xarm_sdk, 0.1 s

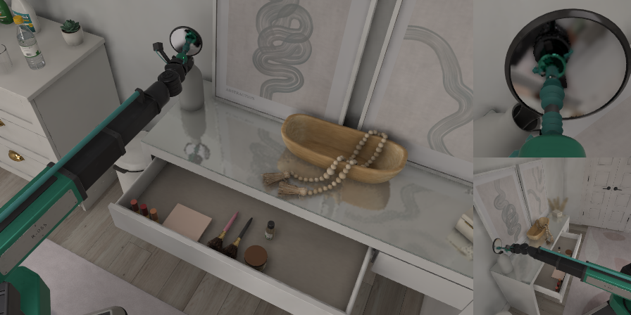R 728 -669 403, 88 -47 0, -28 -53 80, 0. Camera -513 -461 1261, 63 -20 -75, -30 -95 0
arm.set_servo_cartesian([727.6, -669.1, 403.4, 90.1, -36.8, 62.0])
arm.set_gripper_position(0)

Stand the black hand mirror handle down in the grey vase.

arm.set_servo_cartesian([727.5, -669.2, 391.0, 90.2, -36.7, 62.0])
